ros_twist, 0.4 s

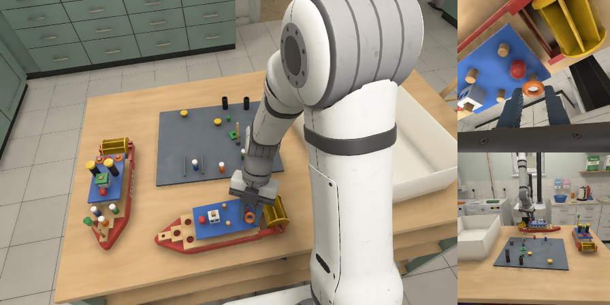R 356 76 109, -34 19 -92, -49 -87 0, 28. Base. Camera 49 156 796, 60 -8 -79, -18 -98 -5

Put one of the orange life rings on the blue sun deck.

twist: {linear: {x: -0.002, y: 0.000, z: -0.022}, angular: {x: 0.00, y: 0.00, z: 0.00}}
gripper: {position: 0.015}
cmd_vel: {linear: {x: 0.000, y: 0.000}, angular: {z: 0.000}}
